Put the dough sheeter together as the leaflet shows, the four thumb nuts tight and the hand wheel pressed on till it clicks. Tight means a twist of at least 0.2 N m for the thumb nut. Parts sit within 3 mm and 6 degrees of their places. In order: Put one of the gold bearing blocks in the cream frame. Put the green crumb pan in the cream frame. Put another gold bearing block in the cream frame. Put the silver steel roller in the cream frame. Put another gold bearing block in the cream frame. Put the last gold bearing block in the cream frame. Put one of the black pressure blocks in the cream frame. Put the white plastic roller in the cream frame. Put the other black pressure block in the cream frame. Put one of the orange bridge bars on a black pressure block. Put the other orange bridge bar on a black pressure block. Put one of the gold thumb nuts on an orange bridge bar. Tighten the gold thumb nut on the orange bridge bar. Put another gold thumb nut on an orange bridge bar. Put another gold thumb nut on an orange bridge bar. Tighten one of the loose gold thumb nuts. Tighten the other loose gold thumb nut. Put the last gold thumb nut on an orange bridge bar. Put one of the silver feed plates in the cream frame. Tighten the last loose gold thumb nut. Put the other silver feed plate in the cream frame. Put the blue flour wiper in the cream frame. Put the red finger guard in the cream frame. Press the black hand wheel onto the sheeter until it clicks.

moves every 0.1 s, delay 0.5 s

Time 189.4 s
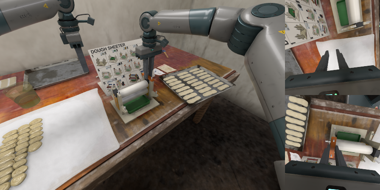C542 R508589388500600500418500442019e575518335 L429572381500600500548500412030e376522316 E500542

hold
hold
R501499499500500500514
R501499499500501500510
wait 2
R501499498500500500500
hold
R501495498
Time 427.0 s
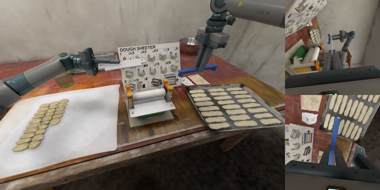C542 R571572378500600500528500404019e624516312 L473563380600499492499400500005e365570311 E500542

R489500497 L558504518500502500500
R475500496 L557510516500502500500
R454500493500501500500 L543524509
R437500491 L525537502
R424500489500502500500e455490525 L510548496
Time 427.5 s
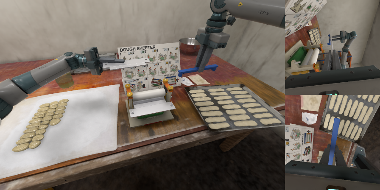C542 R571572379500600500528500404019e624516312 L480564383600500490500400500005e368571315 E500542

R418500488e449489526 L503552493
R418500489500502500500e445489525 L502553492
R419501489e442492524 L502551492
R420501489500502501500e440494523 L503545490
R422501489500502501500e440496520 L503537488
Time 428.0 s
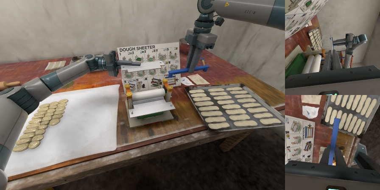C542 R555573377500600500527500404019e617515316 L498573388599500488500400500005e382575325 E500542

R434501490e447497516 L503525485
R449501492 L504515483
R470500494 L503506486
L503502491
L502499496500501500500
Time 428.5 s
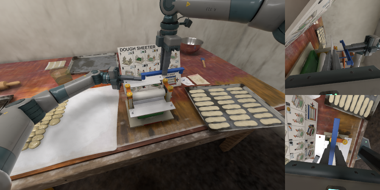C542 R522573373500600500524500403019e596510325 L499594385599500488500400500005e385587322 E500542

hold
hold
hold
hold
hold
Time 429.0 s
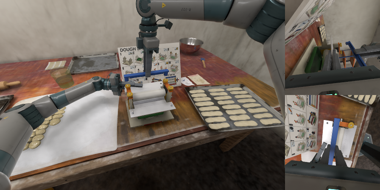C542 R506574371500600500523500403019e581509330 L500599380599500488500400500005e383591319 E500542

R502498499
L501499499
hold
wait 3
L501500498
L502502498
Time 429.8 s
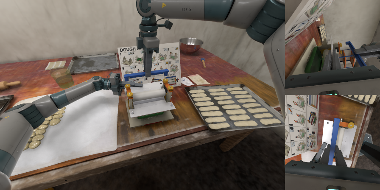C542 R506574371500600500523500403019e581509330 L500599380599500487500400500005e383591320 E500542

L502504498
L501505499500501500500
L501506499
L501506499
L501506499
L501506498
L501505498
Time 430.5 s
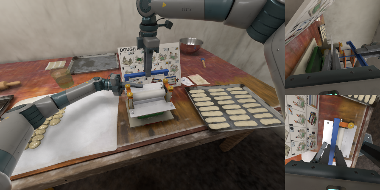C542 R506574371500600500523500403019e581509330 L501601380599500487500400500005e384592320 E500542

L501506498
L501505498
L501505498
L501505498e504501502
L501505498
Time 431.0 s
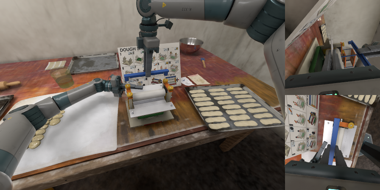C542 R506574371500600500523500403019e581509330 L501603380599500487500400500005e385593320 E500542

hold
hold
L501499499
hold
hold
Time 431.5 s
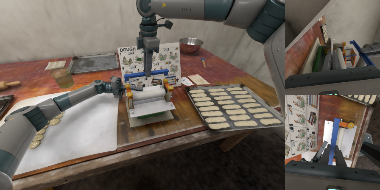C542 R506574371500600500523500403019e581509330 L501606380599500487500400500005e385595319 E500542

hold
hold
hold
L501499498500500500514
L501499498500500500509
hold
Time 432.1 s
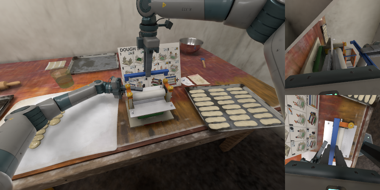C542 R506574371500600500523500403019e581509330 L501606380599500487500400500005e385594320 E500542

hold
hold
hold
L500498500
R499501505 L493498502
R497504513 L485499506
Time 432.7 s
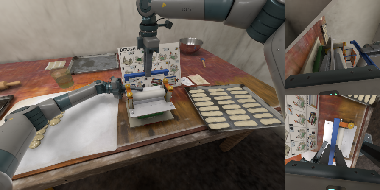C542 R506574371500600500523500403019e581509330 L501607380599500487500400500014e385594320 E500542

R495515522500501500500 L475499511
R494528528 L469499514
R495541523 L466498515
R498548514 L466497515
R499545505 L474482511
R501537500 L484462508
R501523499 L493441504
L498429503
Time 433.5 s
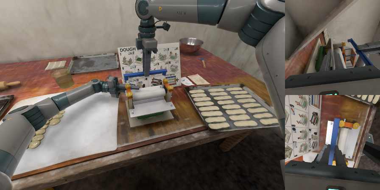C542 R504578377500600499523499403019e577512332 L494606383599500487500400500014e384593319 E500542

L498424502e492461508
L496425501
L488438500506500505500
L478456498513501511500
L466476496522502518500
